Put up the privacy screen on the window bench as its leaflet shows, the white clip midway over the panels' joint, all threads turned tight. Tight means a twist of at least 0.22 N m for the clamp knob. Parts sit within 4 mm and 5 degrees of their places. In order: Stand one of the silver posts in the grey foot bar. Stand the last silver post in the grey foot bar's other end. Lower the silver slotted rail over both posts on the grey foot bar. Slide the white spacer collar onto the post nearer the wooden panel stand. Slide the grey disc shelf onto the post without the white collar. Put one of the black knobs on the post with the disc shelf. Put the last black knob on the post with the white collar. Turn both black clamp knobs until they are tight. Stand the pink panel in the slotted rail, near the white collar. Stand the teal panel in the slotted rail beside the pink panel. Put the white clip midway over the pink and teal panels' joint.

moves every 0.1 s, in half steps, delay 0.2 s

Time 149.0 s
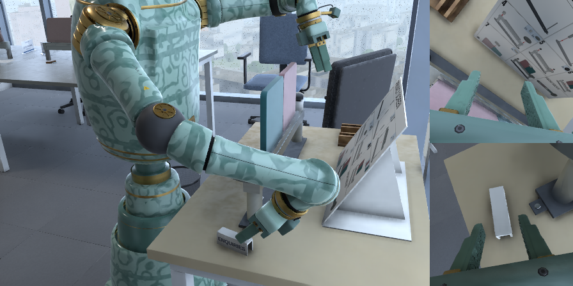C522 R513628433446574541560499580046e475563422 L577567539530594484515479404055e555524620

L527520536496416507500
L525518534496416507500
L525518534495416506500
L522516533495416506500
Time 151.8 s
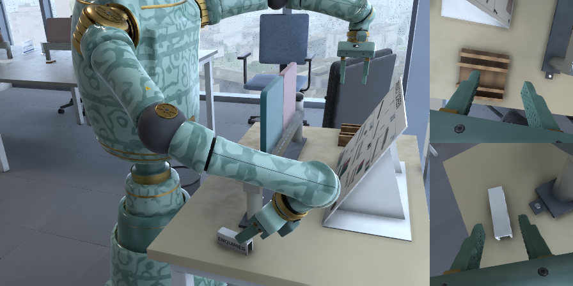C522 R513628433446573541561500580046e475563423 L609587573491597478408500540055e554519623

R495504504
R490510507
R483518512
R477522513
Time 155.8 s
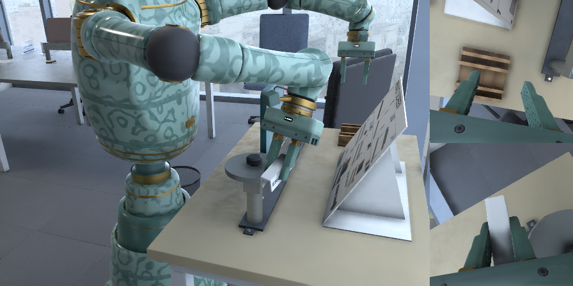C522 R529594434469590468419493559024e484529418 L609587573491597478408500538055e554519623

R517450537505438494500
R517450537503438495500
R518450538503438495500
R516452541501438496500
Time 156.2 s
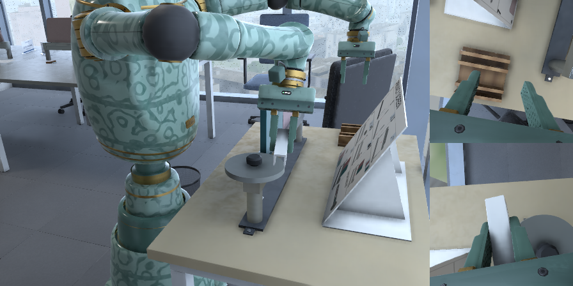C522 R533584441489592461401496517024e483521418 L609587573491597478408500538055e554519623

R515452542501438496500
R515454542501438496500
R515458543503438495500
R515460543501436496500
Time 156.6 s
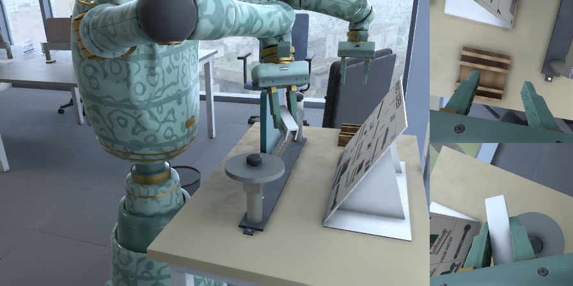C522 R536573450510592461404499471024e482514418 L609587573491597478408500538055e554519623

R514460546500436494500
R514464548500438494500
R513466550500438492500
R512468555500438492500
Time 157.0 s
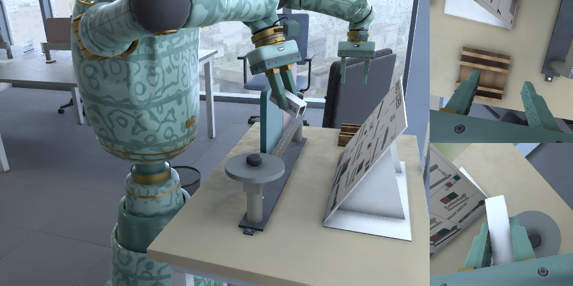C522 R540565460530591471427502431024e480510418 L609587573491597478408500538055e554519623

R512472559502436491500
R511476564502436493500
R510478568502438491500
R509480572501438489500
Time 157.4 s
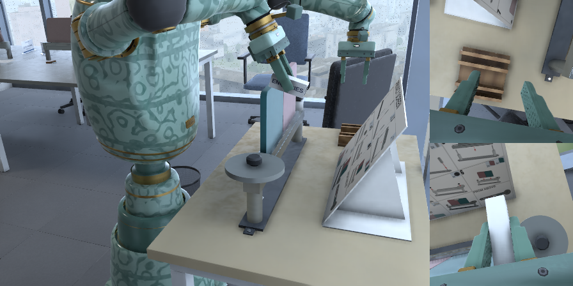C522 R542559470544589485460504408024e478509417 L609587573491597478407500538055e554519623

R507484579501438489500
R506488584503436491500
R508492588503436491500
R506494588503438489500
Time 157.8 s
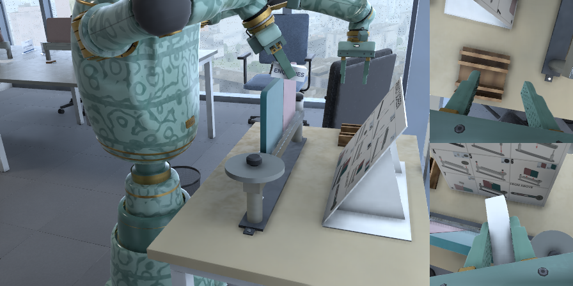C522 R544555487552585510511505401024e480510418 L609587573491597478407500538055e554519623

R505498586505438488500
R503502585507438488500
R501506579507438489500
R498508571507438489500
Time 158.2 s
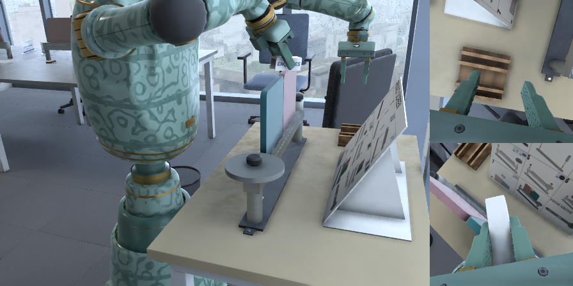C522 R546554506548581535554504416024e486514421 L609587574491597478407500538055e554519623

R498512561507438489500
R495514547508444491500
R497512530507458494500
R497508518505472494500
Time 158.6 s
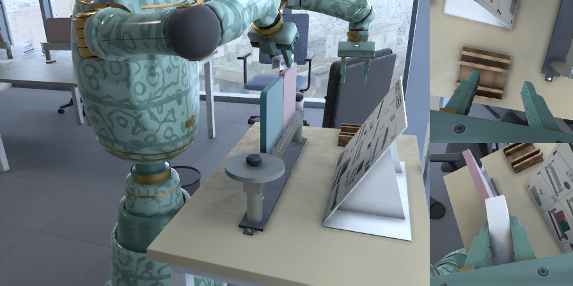C522 R545556520533576556585501448024e492522425 L609587573491597478407500538055e554519623

hold
hold
R498500499500500500500
hold
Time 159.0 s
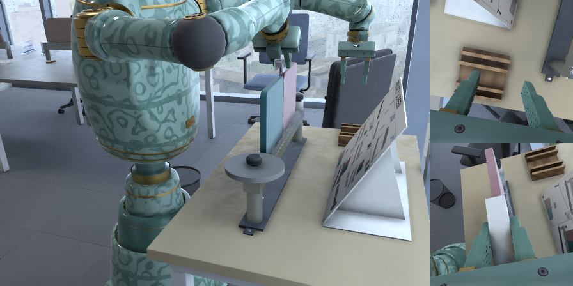C522 R545558523525573563593500463024e493526427 L609587573491597478408500538055e554519623

hold
R499502502
R499506502
R499512502
R498516501502500499500
R498516501
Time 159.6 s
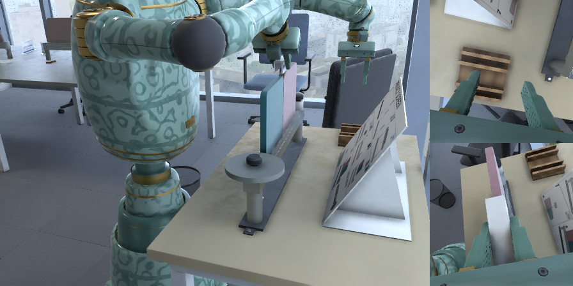C522 R545559523525573563593500463024e494527427 L609587574491597478407500538055e554519623

R498516501
R498512501
R498508501
hold
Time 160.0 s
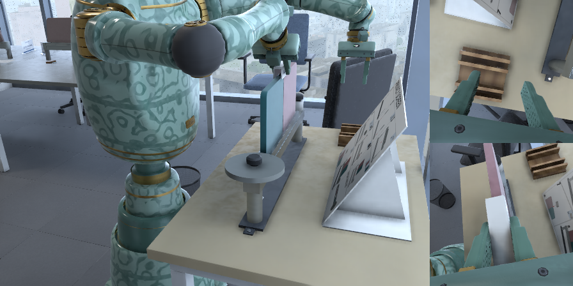C522 R545562523526572564593500463024e493529426 L609587573491597478407500538055e554519623

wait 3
R500502500
R500508500
R498514501
R498516501
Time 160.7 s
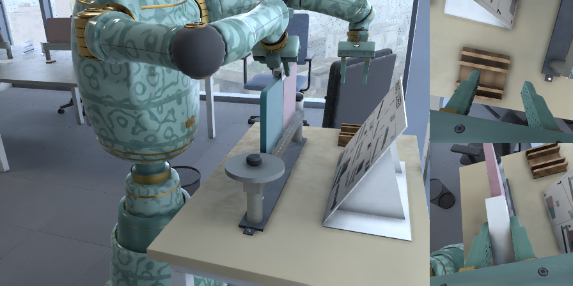C522 R545563523526572564593500463024e493530426 L609587573491597478407500538055e554519623

R500516500
R500514500
R498510501
R498506501
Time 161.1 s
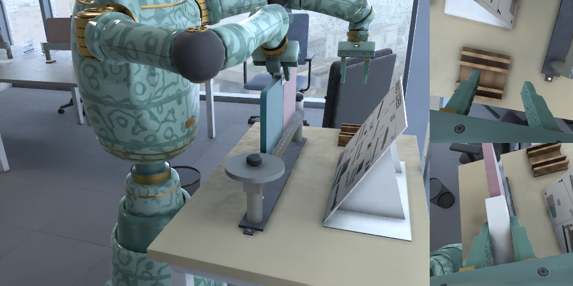C522 R545566523526572564593500463024e493532426 L609587573491597478407500538055e554519623

hold
hold
hold
R498504501499500502523
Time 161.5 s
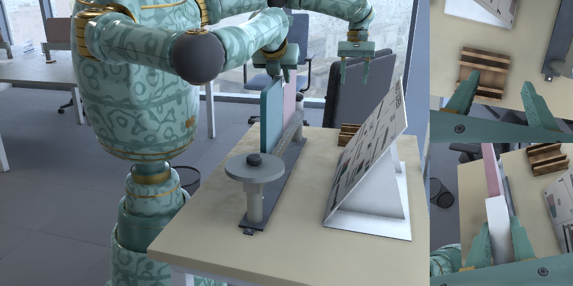C522 R545568524526572564593499463024e493532426 L609587574491597478407500538055e554519623

hold
R500500500500500500500
hold
R497494497
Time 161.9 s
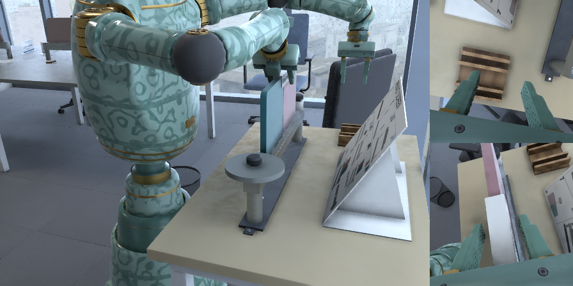C522 R545569524525573564593500463047e493532427 L609587573491597478408500538055e554519623

R495488491
R490474480
R483458470501500498500
R473450458501500498513
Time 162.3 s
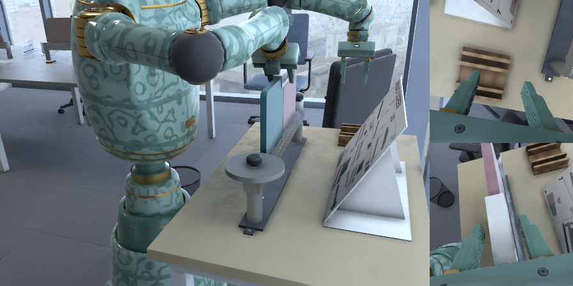C522 R544567522525573564593500463047e493532426 L609587573491597478408500538055e554519623

R464446450501500498500
R456452444
R449460440501498502500
R444466439
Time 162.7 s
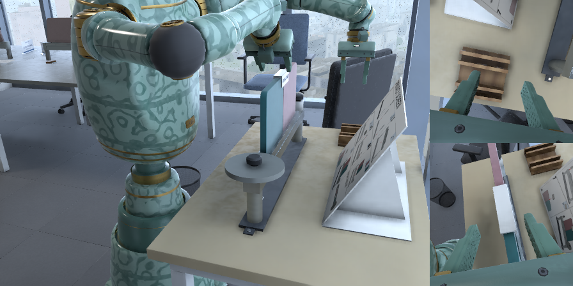C522 R540558514527572564593499463060e485528419 L609587573491597478408500538055e554519623

R441470443
R450474450499500502500
R464482465
R480490481
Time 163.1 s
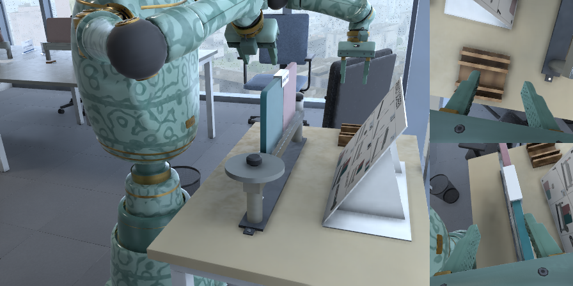C522 R527550500526572565593499463060e470525410 L609587573491597478408500538055e554519623

hold
hold
R498500501
hold
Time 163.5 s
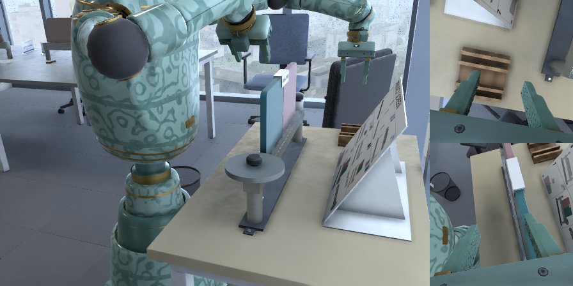C522 R524548497526572564593500463060e464524407 L609587573491597478407500538055e554519623

hold
hold
hold
hold
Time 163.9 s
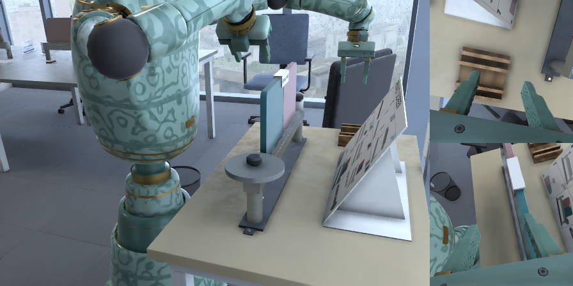C522 R524548497525572564593500463060e464524407 L609587573491597478407500538055e554519623

hold
hold
hold
hold
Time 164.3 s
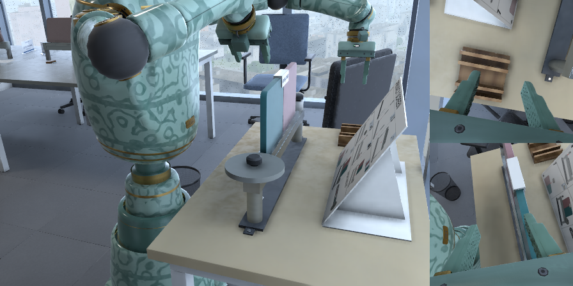C522 R524548497525572564593500463060e464524407 L609587573491597478407500538055e554519623

done
